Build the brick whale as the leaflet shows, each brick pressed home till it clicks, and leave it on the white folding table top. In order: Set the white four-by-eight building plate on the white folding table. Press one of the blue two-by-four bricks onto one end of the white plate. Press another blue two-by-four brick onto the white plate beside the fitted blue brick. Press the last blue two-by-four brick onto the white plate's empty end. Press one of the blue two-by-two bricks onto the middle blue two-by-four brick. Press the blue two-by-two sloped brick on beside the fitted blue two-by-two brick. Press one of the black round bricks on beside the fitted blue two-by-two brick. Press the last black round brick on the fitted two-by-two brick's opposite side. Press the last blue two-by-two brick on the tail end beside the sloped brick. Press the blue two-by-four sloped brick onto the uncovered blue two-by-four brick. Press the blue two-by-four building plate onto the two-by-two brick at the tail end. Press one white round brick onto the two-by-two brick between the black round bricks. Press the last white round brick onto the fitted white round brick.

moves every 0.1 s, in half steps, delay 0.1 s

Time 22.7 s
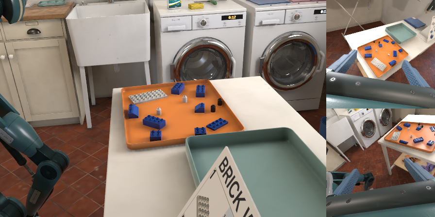C527 R383567445550546574582503443110e305598400 L451534549572550451442504419110e374532636

hold
B503502503
B511508511
B521516522
B531523533
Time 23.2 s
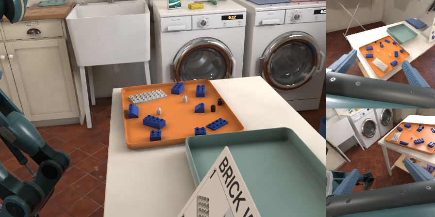C527 R387567447549545575583503444110e309598400 L453534552573550453443505418110e375532637

B539529541
B543533546
B545535548
B545534547
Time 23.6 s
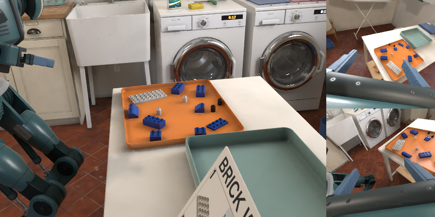C527 R415567464539546580589503455110e340598407 L467534577578550462454504411110e378532650

B542531544
B536528540
B528522531
B519515521
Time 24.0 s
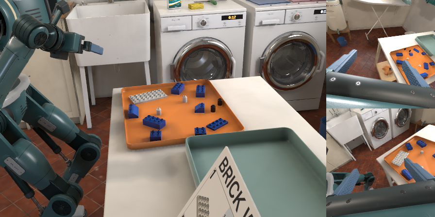C527 R440568485528546584594503467110e375598419 L477534604582550472466504406110e379532665

B509506509
hold
hold
hold
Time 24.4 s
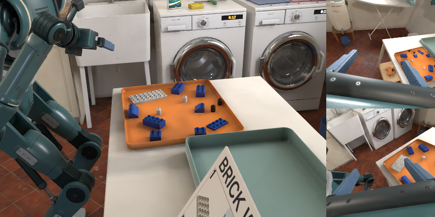C527 R445567490526546585595503470110e384598423 L479534609583550474468504405110e380532670

hold
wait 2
E495500
E474500
E442499
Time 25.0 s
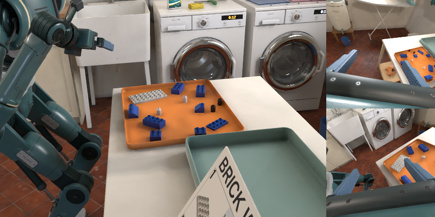C527 R445567490526546585595503470110e384598423 L479534609583550474468504405110e380532670

E409498
E387498
E382498
E396498
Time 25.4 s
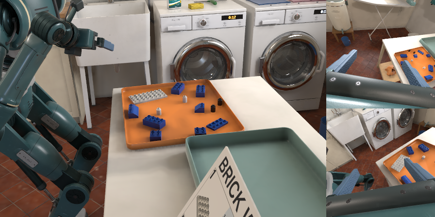C527 R445567490526546585595503470110e384598423 L479534609583550474468504405110e380532670

E427499
hold
hold
hold
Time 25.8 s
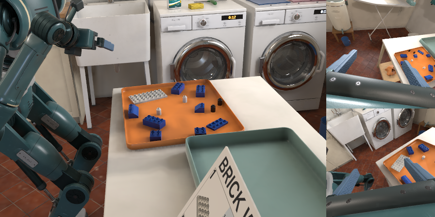C527 R445567490526546585595503470110e384598423 L479534609583550474468504405110e380532670

hold
hold
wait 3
R504502502499500503500
R509506506501502504500e509502503
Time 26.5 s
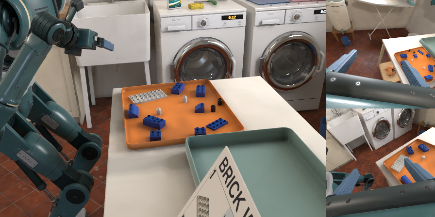C527 R445567490526546585595503470110e384598423 L479534609583550474468504405110e380532670

R513510508501504509500e517506508
R516512513501504512500e523506509
R522516519500506514500e530504508
R526520523498506518500e536504509
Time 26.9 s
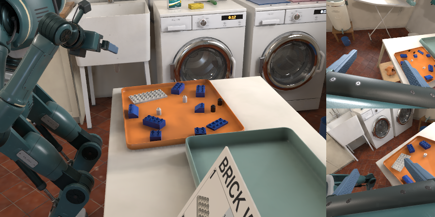C527 R448570492524547585594510467110e387599424 L479534609583550475468504405110e380532670

R528522527498508521500e542502512
R532524532496508522500e545502513
R535530537494510523500e549500515
R536532541490510524500e555500516
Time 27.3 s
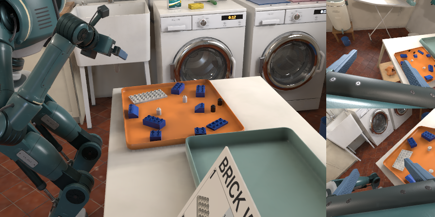C527 R455575498521553582589524462110e396599427 L479534609583550475468504405110e380531670

R533534545487512523500
R533536545484514523500
R532540546483516521500
R532542546479516519500e560484520
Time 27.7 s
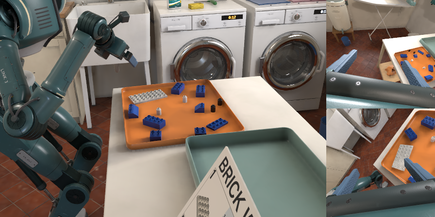C527 R462583508517565574580535451110e409598430 L479534609583550475468504405110e380532670

R531540542477518516500e559476515
R531540537475520513500e557472516
R530540533475520510500e555472516
R528540527475522505500e552470515
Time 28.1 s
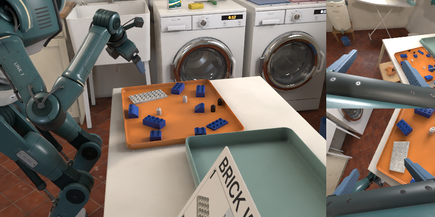C527 R469592517518578559568534435110e422594435 L479534609583550475468504405110e380531670

R528536520474522501500e547468516
R529532514476522497500e543466517
R528528510477520494500e539466514
R527524503478518493500e535468512
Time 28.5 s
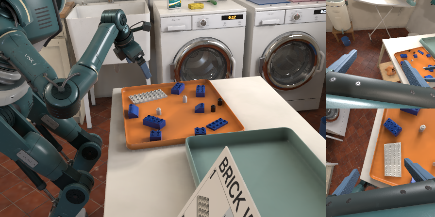C527 R475600521526588540555520419110e432587438 L479534609583550475468504405110e380531670

R525520497483518492500e528472510
R522516497484516491500e524476510
R519512496487512492500e520476508
R517508496490510492500e516480506
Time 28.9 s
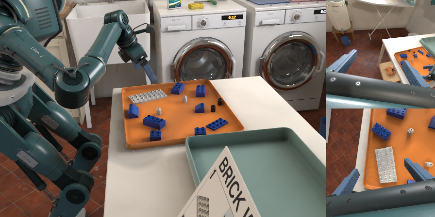C527 R480604521535591524545506411110e439581441 L479534609583550475468504405110e380532670

R511506495494508495500e509486503
R506502498496504498500
hold
R500502500
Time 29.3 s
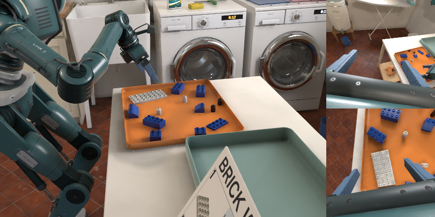C527 R483605520539591518541500409110e441577442 L479534609583550475468504405110e380531670

hold
hold
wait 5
R496526498499500498465
R492552498
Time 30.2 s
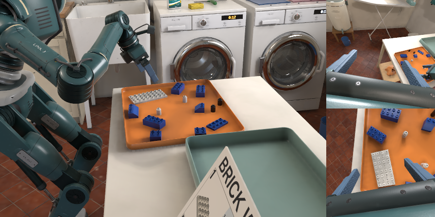C527 R482606520538591518541500409110e441578442 L479534609583550474468504405110e380532670

R493556500
R496546501
R497528499
hold
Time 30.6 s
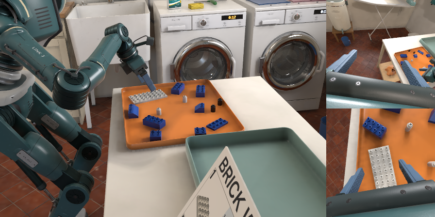C527 R481616520539590517541500409081e438582441 L479534609583550474468504405110e380532670

hold
hold
R500518500
R502536499
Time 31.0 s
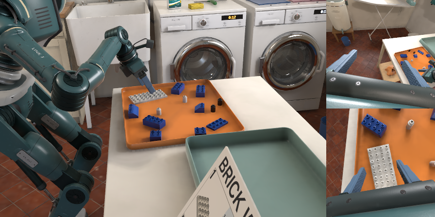C527 R481618520539590517541500409075e437582441 L479534609583550474468504405110e380532670

R502540499
R502532499
R499520498
R500508500
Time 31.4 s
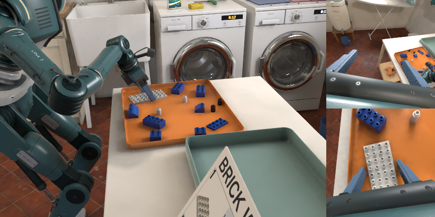C527 R481625520539590518541500409075e435585440 L479534609583550474468504405110e380532670

hold
R500504500500500500460
R500504500498500501460
R501504497498502501460
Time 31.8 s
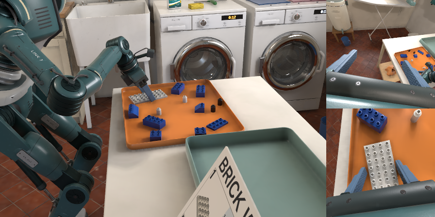C527 R481625520539590519541501409066e435585440 L479534609583550474468504405110e380532670

R501504497498502501460
R501504497497500499490
R501504497498500501490
R501504497498500501490
hold
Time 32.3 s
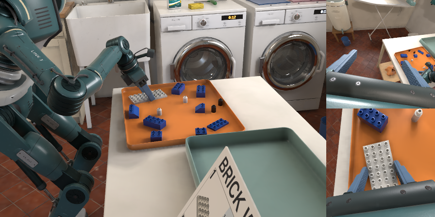C527 R481625520539590518541501409063e435585440 L479534609583550474468504405110e380532670

hold
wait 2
R501472497
R502440492498502501500
R502430467500512500500
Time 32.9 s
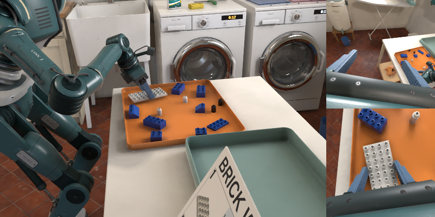C527 R481621520539590518541500409063e435585440 L479534609583550474468504405110e380532670

R502442436500524500500
R504468410500532500500
R506488396500536500500
R504500390500538500500
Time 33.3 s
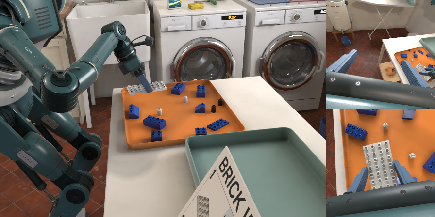C527 R482611505541590510523500403063e434579433 L479534609583550474468504405110e380532670

R503502391500538500500
R503502388500538500500
R504500390500538500500
R504500390500538500500e451462454
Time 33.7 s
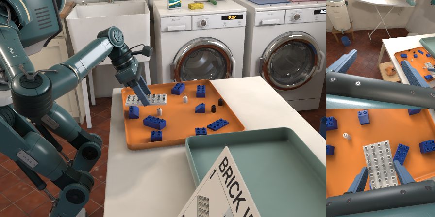C527 R483611481543590499495501400063e422575420 L479534609583550474468504405110e380532670

R504500393500538500500
R503500391500538500500
R503500391500538500500
R503500391499538498500
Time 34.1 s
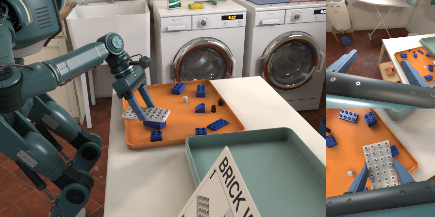C527 R484611457540591487467501406063e412567411 L479534609583550474468504405110e380532670

R504500390497538499500
R504500390498538501500
R504500390500538500500
R501500392500536500500
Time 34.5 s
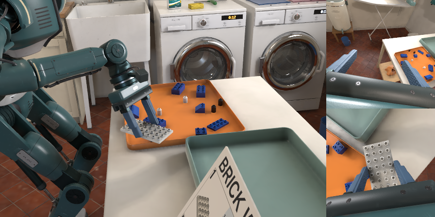C527 R485611434535591476441501419063e404560406 L479534609583550474468504405110e380532670

R501502392500536500500
R503520408499532498500
R502542428499526498500
R502558460500514500500
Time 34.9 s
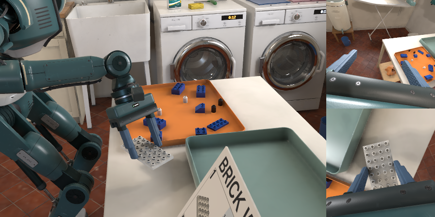C527 R485614412528590468423501436063e400557404 L479534609583550474468504405110e380532670

R501560487
R500548500
R499532503
R498516501
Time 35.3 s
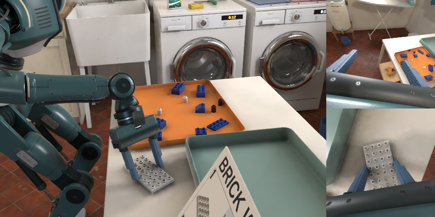C527 R486626409527590467420501440063e401561405 L479534609583550474468504405110e380532670

hold
hold
R500502500
R500500500500500500510
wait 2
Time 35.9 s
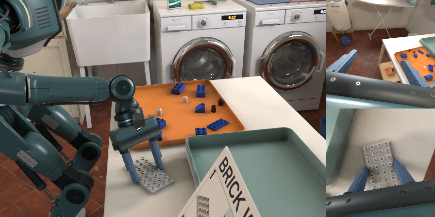C527 R485626409526590466420501440065e401561405 L479534609583550474468504405110e380532670

hold
hold
hold
R499468503
R501440509500496500500
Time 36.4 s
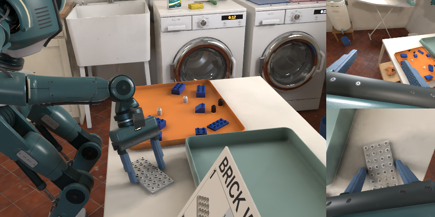C527 R485626409526590467420501440073e401561405 L479534609583550474468504405110e380532670

R506438530500484500500
R511458555500472500477
R513478569500468500500
R514494573501464502500
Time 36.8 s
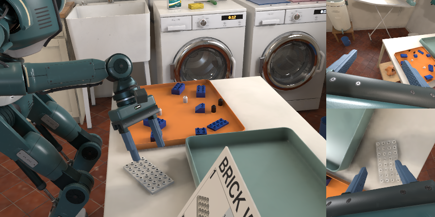C527 R487614417531590470430501429064e401558404 L479534609583550475468504405110e380532670

R515500575501462502500
R515500575500464500500e520510508
R514500573500464500500
R515500575500464500500
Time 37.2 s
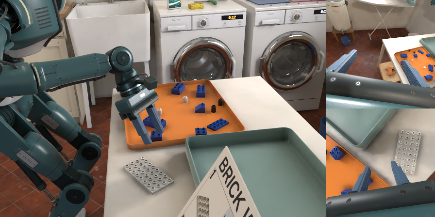C527 R490614433538590480451501413050e404561406 L479534609583550475468504405110e380532670

R515500575501464502500
R514500573501464502500
R513500571500464500500
R512500574500462500500
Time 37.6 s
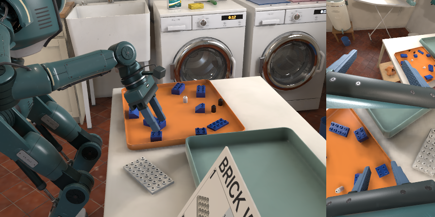C527 R493614449541591491477501403050e410565409 L479534609583550475468504405110e380532670

R513500576500462500500
R515500575500464500500
R514500573500464500500
R514500573500464500500
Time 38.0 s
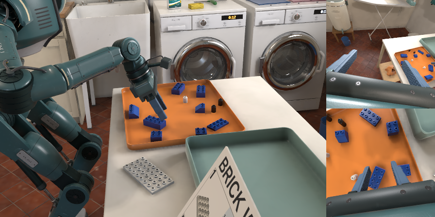C527 R496614465542591502504500400050e416569413 L479534609583550475468504405110e380532670

R514500573500464500500
R514500573501464502500
R512500574501464502500
R514498573500464500500
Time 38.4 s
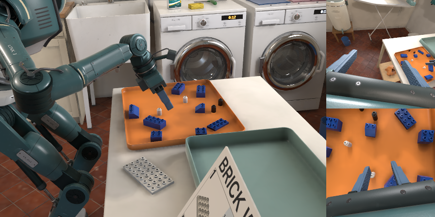C527 R499614481539591514531501405050e424573420 L479534609583550475468504405110e380532670

R514500573500464500500
R514500573500464500500
R514500573500464500500
R512500574500462500500
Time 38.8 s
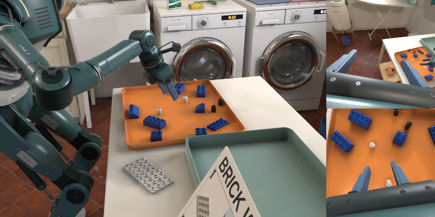C527 R502614497534591524556501417050e432575428 L479534609583550475468504405110e380532670

R512500574500464500500
R514498573500464500500
R514498573500464500500
R513500571500464500500
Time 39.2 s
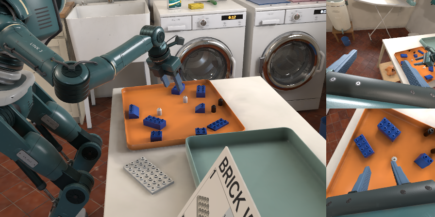C527 R504614513526591532577500436050e440576438 L479534609583550475468504405110e380532670

R514500573500464500500
R513502571500466500500
R510512556500472500500
R506524537499480498500
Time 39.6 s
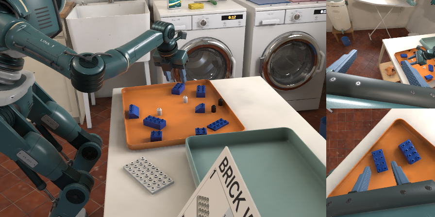C527 R507614528517591538591501458050e448575451 L479534609583550475468504405110e380531670

R502520518
R501508504500498500500
R500500500
hold
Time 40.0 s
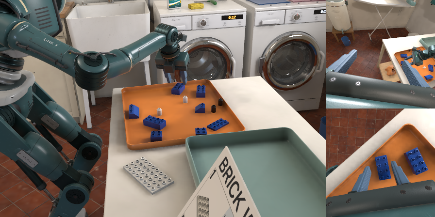C527 R508617532515591538593500464050e449575456 L479534609583550475468504405110e380532670

R500502500
R502512499
R503524498
R503528498
R503524498
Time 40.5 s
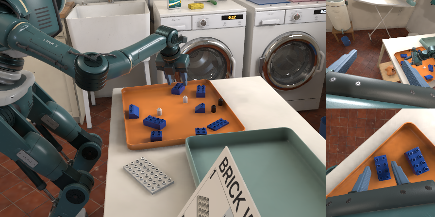C527 R508620532515591538593500463050e449576456 L479534609583550474468504405110e380532670

hold
R502504499
R500500500
R500500500500502500460
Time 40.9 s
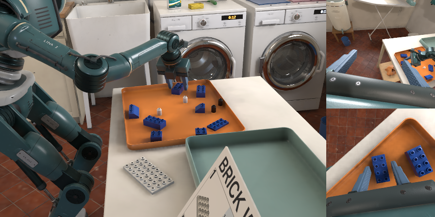C527 R509623531515591538593500464050e448577457 L479534609583550474468504405110e380532670

R500500500500502500460
R500500500500500500460
R500500500500500500460
hold
